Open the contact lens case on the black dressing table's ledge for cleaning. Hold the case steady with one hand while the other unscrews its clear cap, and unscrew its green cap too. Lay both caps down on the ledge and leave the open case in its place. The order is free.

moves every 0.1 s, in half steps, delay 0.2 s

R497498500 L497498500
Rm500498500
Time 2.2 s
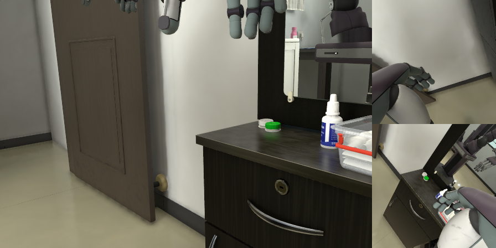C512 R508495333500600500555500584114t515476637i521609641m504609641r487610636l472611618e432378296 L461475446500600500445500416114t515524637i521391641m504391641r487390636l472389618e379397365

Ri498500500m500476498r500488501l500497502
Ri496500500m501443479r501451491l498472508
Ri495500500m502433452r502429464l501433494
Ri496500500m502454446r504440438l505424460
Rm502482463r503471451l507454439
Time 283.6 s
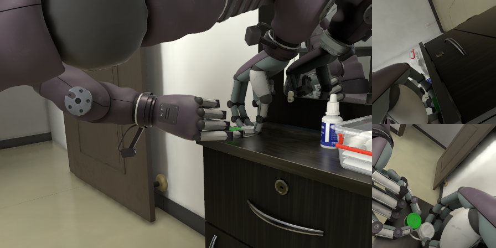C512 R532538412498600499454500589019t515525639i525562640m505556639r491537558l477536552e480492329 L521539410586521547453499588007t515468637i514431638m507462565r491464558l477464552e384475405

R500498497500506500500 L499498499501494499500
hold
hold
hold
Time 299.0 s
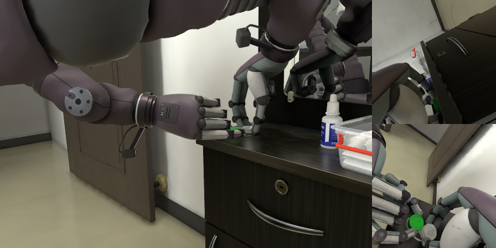C512 R531538411497600502464497593021t514525639i523561641m506561641r491536557l477536552e482491321 L522539409586521547452501588008t515471638i515433639m507462565r491463558l477464552e384475406

L500496506500492500500
R496498496500504500500 L502496507501492499500
hold
L500496506
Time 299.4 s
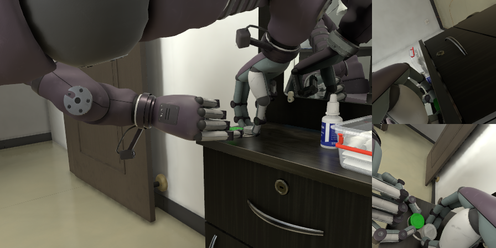C512 R532538411497600502466497594021t516525639i523561641m506561640r491536557l477536552e482491319 L521539409584521549450501586007t515470638i515434638m507462565r491463558l477464552e385473403

L500496506500496500500t504463483i508554471
hold
hold
hold
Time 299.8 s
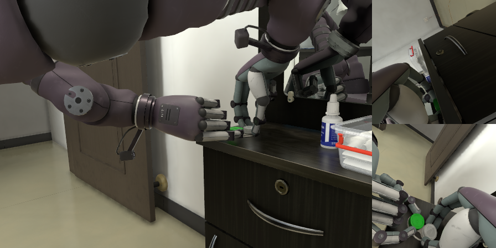C512 R532538411497600503467497594021t516525639i523561641m506561640r491536557l477536552e482490319 L521539409584520551448500585007t515470638i515434638m507462565r491463558l477464552e385473402

hold
hold
Rt503533488
hold
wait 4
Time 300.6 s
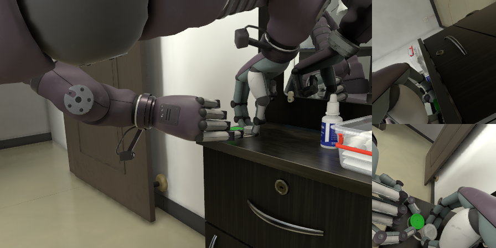C512 R532538411497600503467497594021t517525639i523561641m506561640r491536557l477536552e482490319 L521539409583521551448500585007t515470638i515434638m507462565r491463558l477464552e385473401

Rt502533488
hold
hold
hold
hold
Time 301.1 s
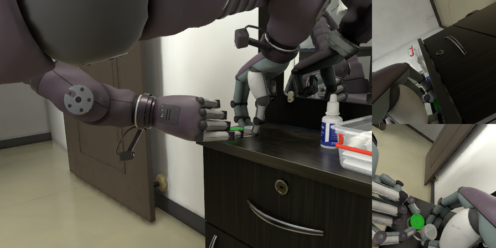C512 R532538411497600503467497594021t516525639i523561641m506561640r491536557l477536552e482490319 L521539409583521551448500585006t515469638i515433639m507462565r491463558l477464552e385473401

hold
hold
hold
Rt501532489
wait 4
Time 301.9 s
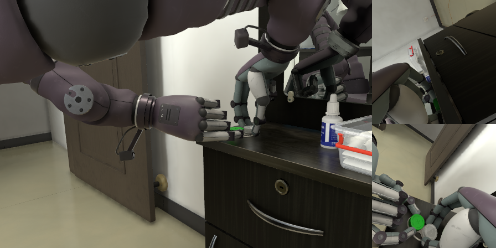C512 R532538411497600503467497594021t515525639i523560641m506561640r491536557l477536552e482490319 L521539409583521551448500585006t515469637i515433639m507462565r491463558l477464552e385473401

hold
hold
hold
hold
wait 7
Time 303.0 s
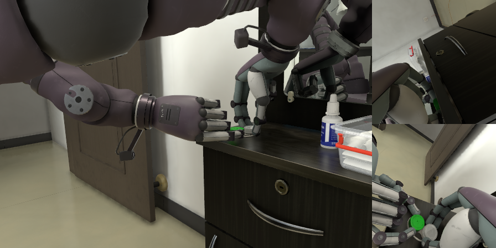C512 R532538411497600503467497595021t515525639i523560640m506561640r491536557l477536552e482490319 L521539409583521551448500585006t515469637i515433639m507462565r491463558l477464552e385473401

Ri498481492m500481490
hold
hold
hold
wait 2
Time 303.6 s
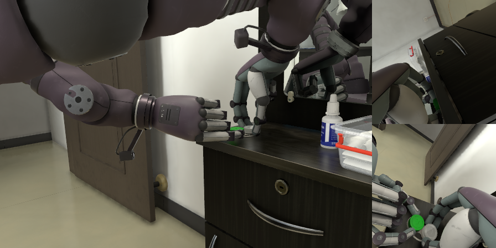C512 R532538411497600503468497595021t515525639i524560640m507562640r491536557l477536552e482490319 L521539409583521551448500585006t515469637i515433639m507462565r491463558l477464552e385473401

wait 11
Rt503533489m499480490
hold
hold
hold
hold
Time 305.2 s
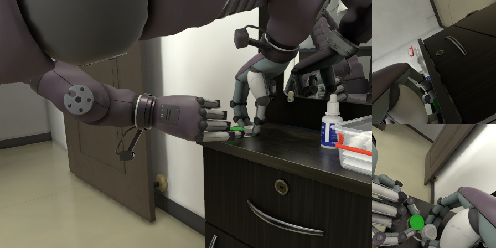C512 R532538411497600503468497595021t515525640i524560640m507562640r491536557l477536552e482490319 L521539409583521551448500585006t515469637i515433639m507462565r491463558l477464552e385473401

hold
hold
Rt504533488
hold
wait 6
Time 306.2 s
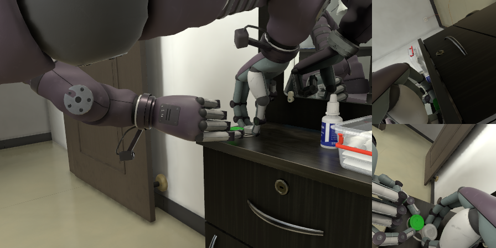C512 R532538411497600503468497595021t515525640i524560640m507562640r491536557l476536552e482490319 L521539409583521551448500585006t515469637i515433639m507462565r491463558l477464552e385473401

hold
hold
hold
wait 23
R496498496 L500496508501502499500t502481493i504531489
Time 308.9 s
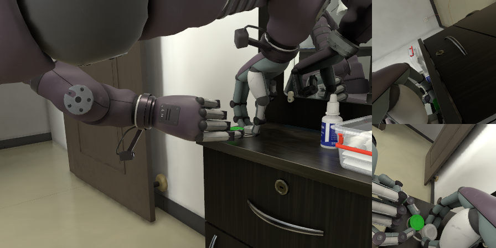C512 R532538411497600503468497595021t516525640i524560640m507562640r491536557l477536552e482490319 L521539409583521551448500585006t515469637i515433639m507462565r491463558l477464552e385473401

R496498499499494501500 L502494507501506499500t500501500i500501500e494514524
R496498499497492500500 L502496507500510500500t500502500i499498500
R496498502497488500500 L502496504499512499500t500502500i498495500
R494498503499488499500 L501498501499516499500
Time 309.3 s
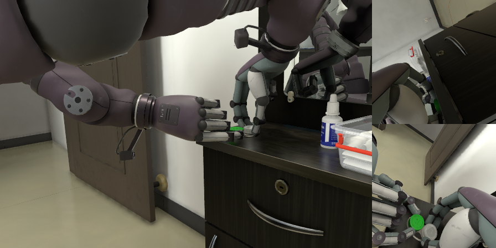C512 R532538411497600503467497594021t516525640i524560640m507561640r491536557l477536552e482490319 L521539409584521550449500586008t515471638i516434639m507462565r491463558l477464552e385473402

R496498504499488499500 L500498497499518499500
R496498504499490499500 L500498497500516500500
R496498504500492500500 L498496496500512500500
R496498504500494500500 Li500503500
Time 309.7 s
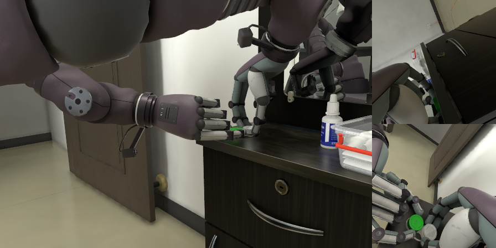C512 R531538411497600501461498592021t517524640i524560640m507561640r491536557l477536552e481491323 L522539409588521542457501590013t515473638i514429639m507462565r491463558l477464552e382478410

Lt500499499i501506500
Lt500498499i501507500
hold
Lt500497499i500504499
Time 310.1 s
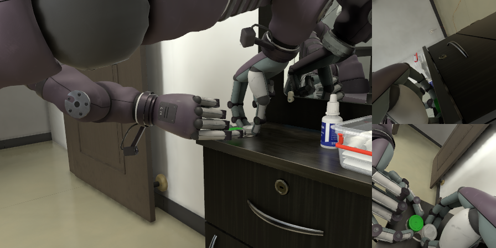C512 R531538412497600501458498591021t516524640i524559640m507561640r491536557l477536552e481492325 L522539409590521539460501592012t515475638i515432639m507462565r491463558l477464552e381479412

Lt500496499i500504499
L500498497500498500500t500495499i500505499
L501498496500492500500i500505499
L501500493500482500500t500494498i500506498
L504498490501474499500t500492498
L504498490501470499500
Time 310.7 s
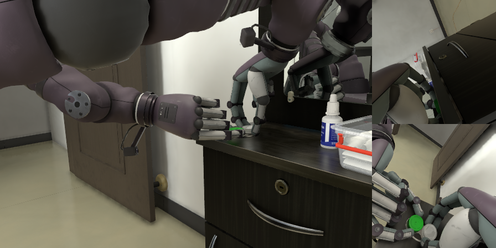C512 R531538412497600501458498591021t516524640i524559640m507561640r491536557l477536552e481492325 L522539408589521540458501591012t515475638i514435640m507462565r491463558l477464552e383477410

L502498491501474499500t501491498i501506499
Ri496483493 L501496493500480500500
Lt501490498
hold
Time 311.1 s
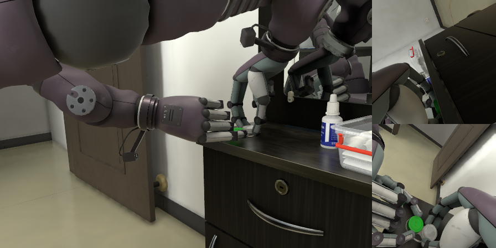C512 R531538412497600501458498591021t515524640i524559640m507561640r491536557l477536552e481492325 L523539408583520551447501585012t514475638i514435639m507462565r491463558l477464552e386474400

L499498499t501490497i501507498
Rt506535487
Lt501490497i501508498
Rt505527491i498488495m499486493 Lt501495500i501506499m500503514r500504512l501504510
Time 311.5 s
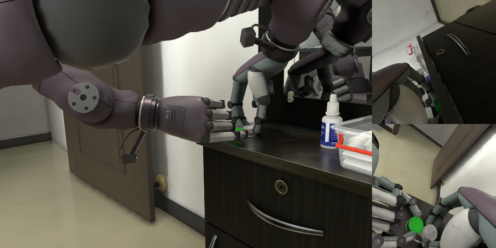C512 R531538412497600501458498591021t514524640i523559640m507561640r491536557l477536552e481492325 L523539408581521555443501582011t514475638i515435639m507462565r491463558l477464552e388473396

Rt501509498i499496499m500495498 L500498497t502486498i502515496m500503512r500504509l501503508
Rt500499500i500501500m500501500 L503500497t503475494i503525491m500501506r500502504l501501504
Rt500497500i500503500m500503500 L503500497t504470490i504528488m500500496r500499496l500499497
Rt500496500i500505500m500505500 Lt504469489i504528488m500500496
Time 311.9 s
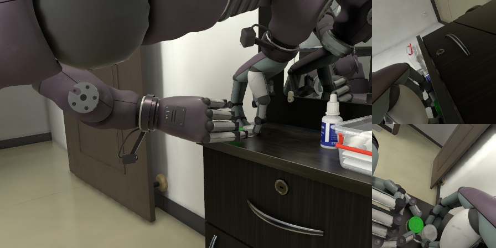C512 R531538412497600501458498591023t514522640i523559640m507561640r491536557l477536552e481492325 L523539407581520555443501582010t514476639i515437639m507465577r491467567l478468560e388473396

R499496499500506500500 Li503529488m500500496r500499497l500499497
R499496499500510500500i500502500m500501500 Lm500500496r500499497l500499497
R499496499500518500500m500498500 Lt505470490r500499497
R499496499499522501500t501499500m500498500r500498505l501498504 Lm500499497r500499497l500499497
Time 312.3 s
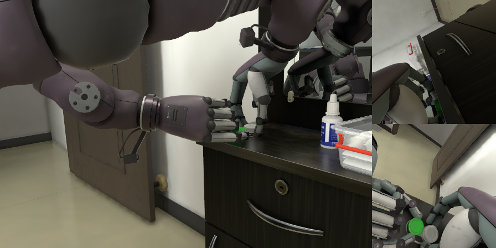C512 R531538412497600501459498591032t514518640i523564640m507566640r491536557l477536552e481492325 L523539407581520556443501582008t513474638i516437640m507465571r491466562l478466556e388473396

R499496499499526501500t501500500r500496508l501496507
R499496501500526503500i500501501r500496508l501497508e502496474 Lm500499498r500498498l499499498
R499496501500526503500t501501500m499501501r500499507l500499506 Lm500498498
R499496501500526503500i500501500r500500505l500500504
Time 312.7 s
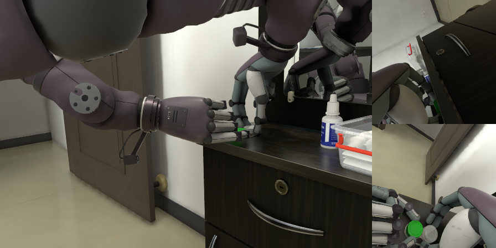C512 R531538412496600500472499596032t514518640i523564640m507564640r491532565l478532558e481489320 L523539407581520556443501582009t514474639i514436640m507464567r491464558l477465552e388473396

R496496502500522500500
R497498500500518500500
L499498499
hold
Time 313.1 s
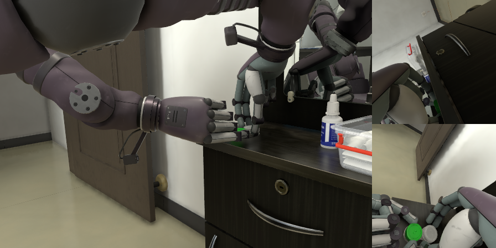C512 R531538412495600501485498599032t515518640i523565640m506565641r491532570l478532562e481488316 L523539407580521556443501582010t514474639i514436640m507462566r491463558l477465552e388473396

R499498499500502500500t500502500
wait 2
R497498500
hold
Rt501502499
R497498500500496500500
R497498500500492500500
R497498500500490500500t501500500i500496500m500494499
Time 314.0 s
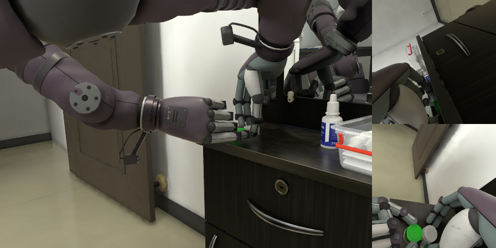C512 R531538412495600501487499599032t515519639i523565640m506565641r491532570l478532562e481487315 L523539407580521556443501582010t514474639i514436640m507462566r491463558l477465552e388473396

R497498500500492500500t500499501m500494500
Ri500496500
Ri500496500m500501500
Ri500496500
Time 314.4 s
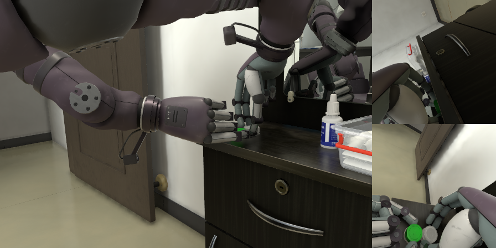C512 R531538412495600501483499598028t516519639i523562640m506562641r491532570l478532562e481488317 L523539407581521556443501582010t514474639i514436640m507462566r491463558l477465552e388473396

Ri500496500
Ri500496500
Ri500498500
Rt501515497i499494498m500493497r500500499l500500499 Lt503470489
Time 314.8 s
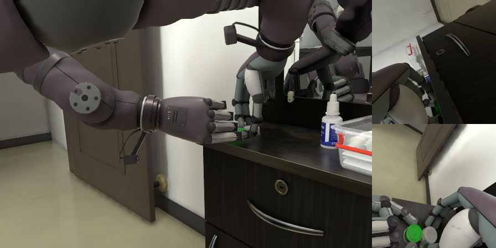C512 R531538412495600500482499598026t515519640i524557641m506563641r491532570l478532562e481488317 L523539407581521556443501582010t514474639i514436640m507462566r491463558l477465552e388473396

Rt502529492i498488495m500486494r500500496l500500497
Rt503539486i497482491m499482491
Rr500500496l500501497
Rt502536487i496483492m499480491r500501496l500501497
Rt501532489i496487495m500481492l500501497
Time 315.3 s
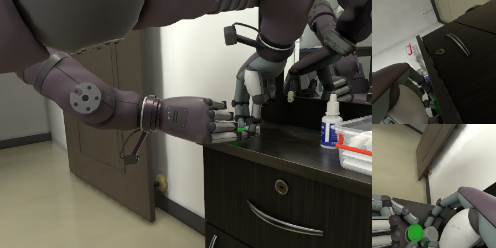C512 R531538412495600500482499598017t517525639i524553639m505561639r491532566l478532559e481488317 L523539407580521556443501582009t514474638i514437640m507462566r491463558l477465552e388473396

Rt500525492i497490496m501485494r500501497l500501497
Ri498491497m501486495r500501497l500501497
Rt500525492r500501497l500501497
Ri498490496r500501497l500501497
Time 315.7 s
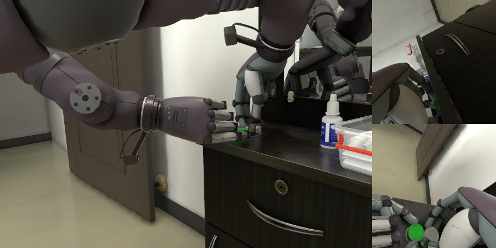C512 R531538412495600501482499598018t517524639i523553639m506560640r491534561l478534555e481488317 L523539407580521556443501582009t514474638i514437640m507462566r491463558l477465552e388473396

Rt500529491i498487495m499483493r500501498
Rt500532489i497486493m499481491r500502498l499501499
Rt501535487i497484493m499480490
Ri497485493
hold
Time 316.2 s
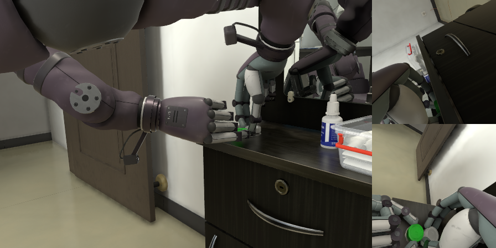C512 R531538412495600501482499598017t517524639i523553640m506560640r491536558l477535552e481488317 L523539407580521556443501582009t514474638i514437640m507462566r491463558l477465552e388473396

Ri497486493
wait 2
Rt499519495i498493497m500490496
Rt499500500i500500501m500499500 Lt502470490
Rt500498500i500502500m500502500
Rt500496500i500504500m500504500
Rt500494500i500511500m500508500r500499503l500499502
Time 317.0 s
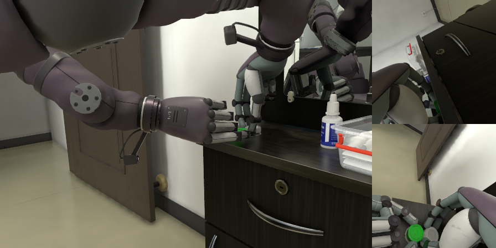C512 R531538412495600501482499598020t517522639i524553640m505561641r491536557l477535552e481488317 L523539407580521556443501582009t514474639i514437640m507462566r491463558l477465552e388473396

Rt499495500i500512500m501506500r500497507l501497506
Rt498496500i500508500m501501500r500496508l501497507
Rt497498500i500503500r500497508l501498507
Rr500499506
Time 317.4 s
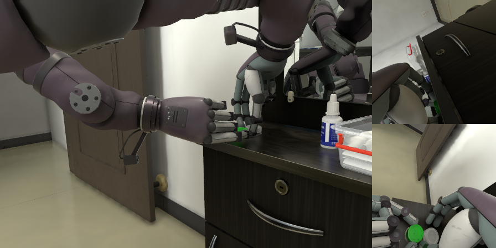C512 R531538412495600500482499598035t516517639i524565640m506568640r491533564l477533557e481488317 L523539407581521556443501582009t512474639i514437640m507462566r491463558l477465552e388473396

Rt499501500i500500501l500500503
Rt501502500 Lt502485496i503516495
Lt500501500i500501500
Lt500502500i500498500
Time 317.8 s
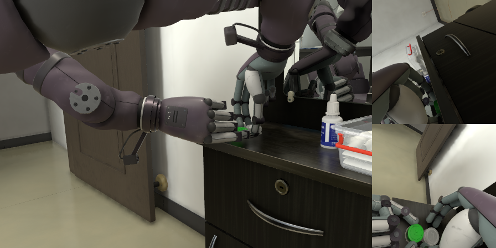C512 R531538412495600500482499598035t514516639i524566641m506566640r491532570l478532562e481488317 L523539407581521556443501582010t512474639i514436640m507462566r491463558l477465552e388473396

Rt500502500 Lt500503500i499496500
Rt500501500 Lt501508500i500494500m500501503r500502503l500501503
Lt502509500m500501507r500502506l501503506
Lt502506500i501499500m500501507r500502506l501503507
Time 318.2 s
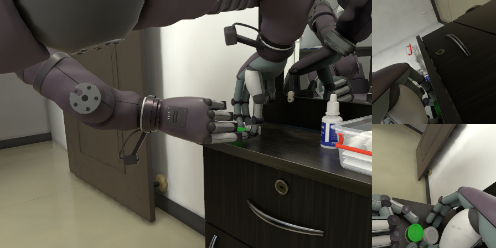C512 R531538412495600500482499598033t515517639i524566641m506566640r491532570l478532562e481488317 L523539407581521556443501582015t512477639i514433640m507462566r491463558l477465552e388473396

Lt502501500i501503500m500500507r500501507l501502507
Lm500501506r500502506
R500498500 Lm500501506r500502505l500500503
R503498500 L499496499500498500500
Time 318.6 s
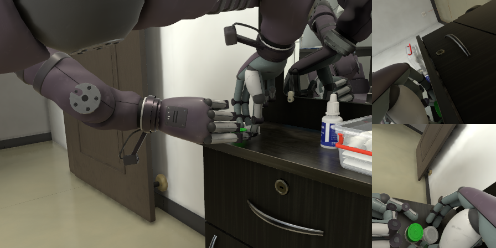C512 R531538412495600500482499598033t515518639i524566641m506566640r491532570l478532562e481488317 L523539407581521556443501582021t515484639i515432640m507464575r491466567l478468561e388473396

R504498501 L500496500500494500500
R506498500 L503496497500490500500m500501501r500500501
R504498498500502500500 L504496498500488500500
R503498500 L506496497500486500500
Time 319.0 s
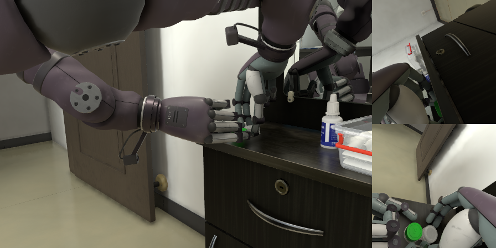C512 R532538413495600501482499598033t515518639i524566641m506566640r491532570l478532562e481488318 L524539407579521558441501581020t515484639i515433640m507465579r491468570l478468562e389473394

L503496497501488499500
L501496496
L499496499500494500500
hold
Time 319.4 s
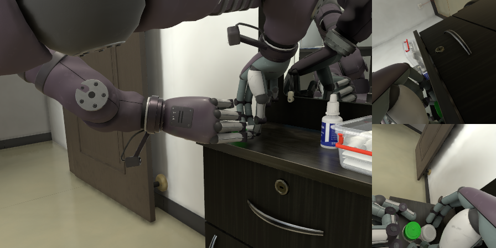C512 R532538413495600501483499598033t515518639i524566641m506566640r491532570l478532562e481488318 L524539407575520563436501577020t515484639i515433640m507465580r491468570l478468562e391473388

L499498499
hold
hold
hold
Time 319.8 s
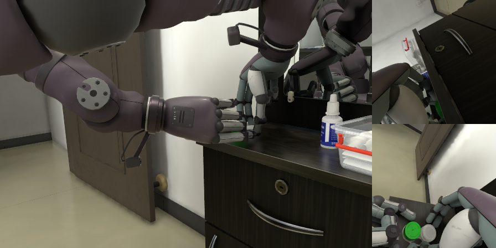C512 R532538413495600501483499598033t515518639i524566641m506566640r491532570l478532562e481488318 L524539407574521564435501576020t515484639i515433640m507465580r491468570l478468562e391472387

R497496497
Rt500504500i500494500m500495500
R497494497
Rt500504500i500494500m500495500
R496496499t500499500i500494500m500495500
Rt500501500i499498499m500499500
Rt501515497i498493497m500494497r500500499l500500499
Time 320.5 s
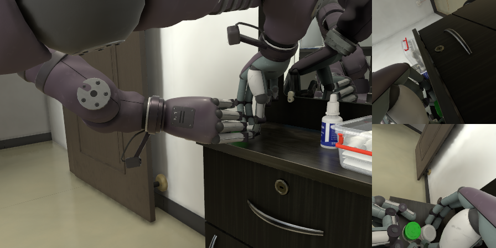C512 R532538412495600501483499598026t515520640i524560641m506561641r491532570l478532562e481488318 L524539407574521564435501576020t515484639i515433640m507465580r491468570l478468562e391473387

Rt503530491i497488494m500489494r500500496l500500497
Rt504538487i497483493m499484492
Rr500500496l500501497
Rt503536487i497481492m500483492r500501496l500501497
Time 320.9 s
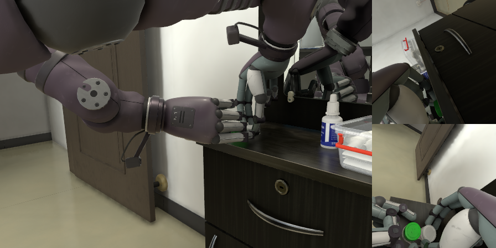C512 R532538412495600501483499598022t515522639i523559640m506559640r491532568l478532561e481488318 L524539407574521564435501576020t515484639i515433640m507465580r491468570l478468562e391473387

Ri497480492l500501497
Rm500483492r500501497l500501497
Rr500501497l500501497
hold
